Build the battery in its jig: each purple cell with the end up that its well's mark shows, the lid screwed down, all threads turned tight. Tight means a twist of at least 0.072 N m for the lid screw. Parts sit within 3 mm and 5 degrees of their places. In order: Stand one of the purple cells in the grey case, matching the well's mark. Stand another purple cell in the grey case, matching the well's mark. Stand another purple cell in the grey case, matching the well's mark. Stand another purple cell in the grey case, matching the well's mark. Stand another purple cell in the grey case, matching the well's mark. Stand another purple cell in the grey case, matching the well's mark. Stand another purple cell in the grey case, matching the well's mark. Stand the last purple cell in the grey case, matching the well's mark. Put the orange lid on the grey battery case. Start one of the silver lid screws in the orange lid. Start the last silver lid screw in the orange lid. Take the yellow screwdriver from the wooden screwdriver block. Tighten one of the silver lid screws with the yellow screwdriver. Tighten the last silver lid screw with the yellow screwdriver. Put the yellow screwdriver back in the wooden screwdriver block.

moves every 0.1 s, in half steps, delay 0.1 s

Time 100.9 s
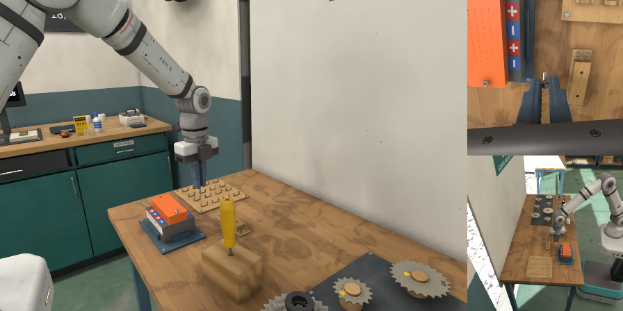C518 R475582433500600500566500575008e433470371

R440490516500380500500
R440490516500380500500
R438492515500382500500
R439496513500382500500
R438500515500388500500
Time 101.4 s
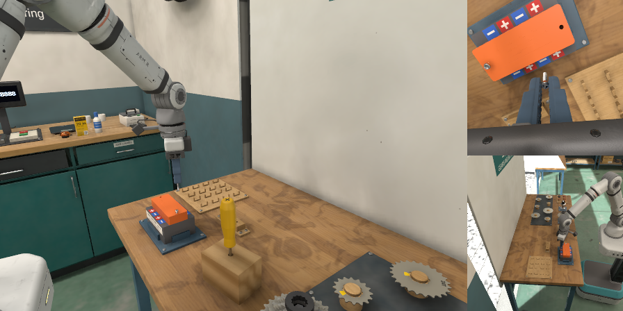C518 R459580437500600500468500595008e425467371

R441504514500400500500
R449514513500430500500
R463520510500460500500
R481516504500484500500
hold
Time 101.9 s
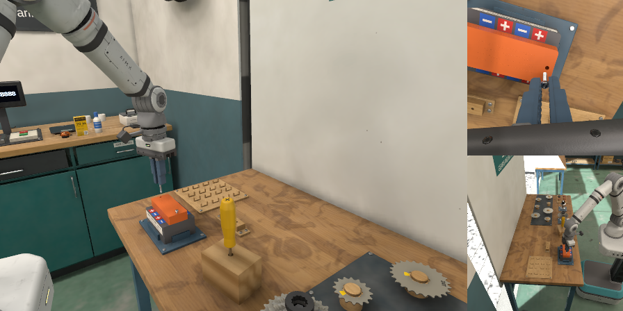C518 R447583441500600499417501556008e419467373

R500500500
hold
hold
hold
R498502499
R497508498
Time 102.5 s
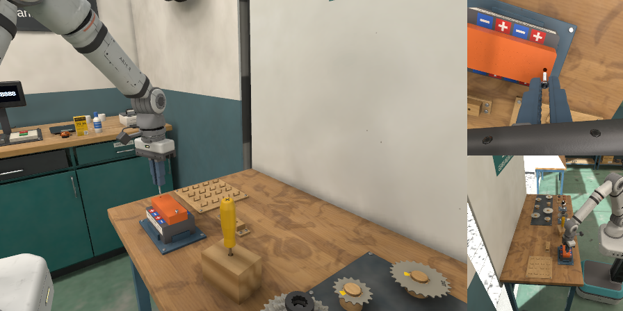C518 R447583441500600500417500556008e419467373

R498516499
R500520500
R500524500
R500526500
R500526500
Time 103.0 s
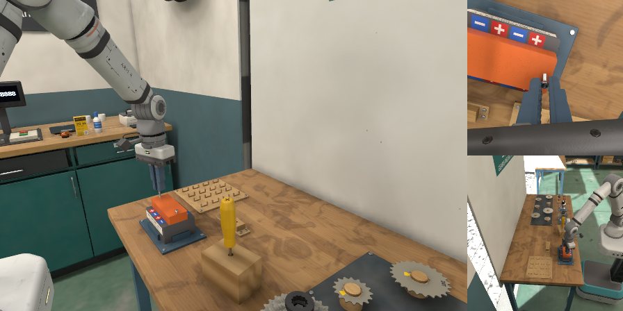C518 R447588440500600500417500556008e420468375

R500524500
R500518500
R500512500500504500500
R500506500500528500500
R500502500502558501500
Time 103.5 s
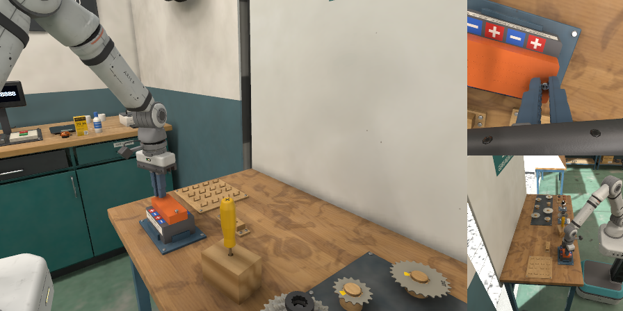C518 R447592440500600500421500562008e421470377

R500502500502588501500
R500502500500608500500
R500502500499616502500
R500502500499618502500
R500502500500618500500
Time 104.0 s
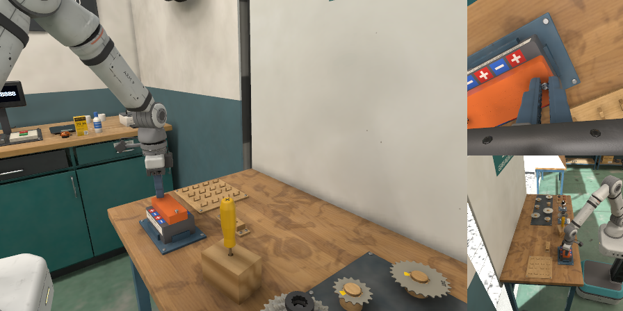C518 R447592440500600500488500599008e421470377

R500502500500618500500
R500502500502618501500
R500502500502618501500
R500502500501618503500
R501502498499618502500
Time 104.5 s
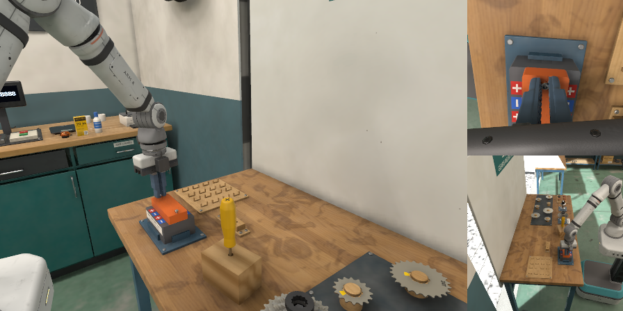C518 R447592440500600500579500561008e421470377

R501502498499620502500
R501502498500620500500
R501502498500618500500
R501502498501618503500
R501502498501618503500
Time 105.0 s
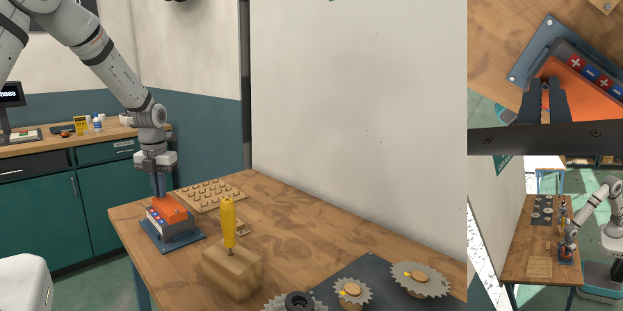C518 R447592440500600500593500464008e421470377

R501502498499618502500
R501502498500618500500
R501502498500618500500
R501502498500618500500
R501502498499618502500
